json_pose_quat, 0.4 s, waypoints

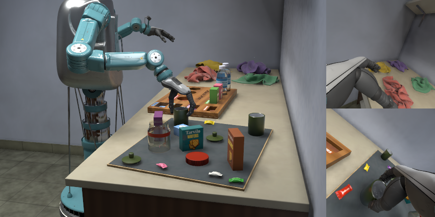R 396 -538 70, 0 0 -100, 84 -54 0, 56, tips 15 9 125, 23 79 126, 7 81 126. L 429 430 247, 71 -41 -57, -50 -86 0, 96, tips 15 12 123, 21 -106 124, 4 -106 125. Base. Camera 245 -1906 484, 6 96 -28, 100 -7 -2
{"right": {"position": [0.396, -0.538, 0.070], "rotation": [0.001, 0.876, 0.482, 0.001], "gripper": 0.056, "thumb": [0.015, 0.009, 0.125], "index": [0.023, 0.079, 0.126], "middle": [0.007, 0.081, 0.126]}, "left": {"position": [0.429, 0.430, 0.247], "rotation": [0.120, 0.856, -0.231, 0.447], "gripper": 0.096, "thumb": [0.015, 0.012, 0.123], "index": [0.021, -0.106, 0.124], "middle": [0.004, -0.106, 0.125]}, "base": [0.000, 0.000, 0.000]}

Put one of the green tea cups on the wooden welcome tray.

{"right": {"position": [0.396, -0.538, 0.074], "gripper": 0.037, "thumb": [0.016, 0.023, 0.123], "index": [0.024, 0.073, 0.125], "middle": [0.007, 0.073, 0.124]}}
